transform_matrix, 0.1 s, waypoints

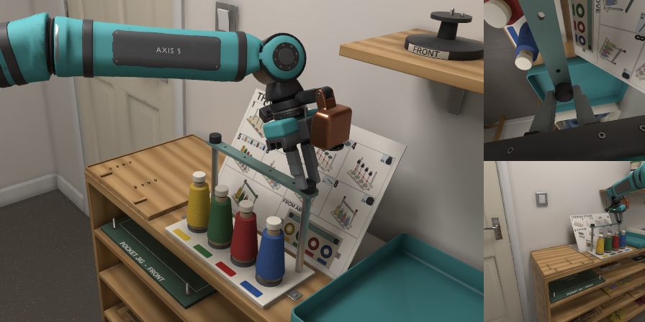R 508 -562 221, -11 -42 -90, 96 -27 0, 26. Camera -221 -841 648, 77 44 -46, 52 -86 4
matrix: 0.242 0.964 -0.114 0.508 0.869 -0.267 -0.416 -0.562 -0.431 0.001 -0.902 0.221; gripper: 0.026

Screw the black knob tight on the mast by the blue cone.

matrix: 0.646 0.698 -0.310 0.511 0.630 -0.716 -0.300 -0.563 -0.431 -0.001 -0.902 0.221; gripper: 0.016
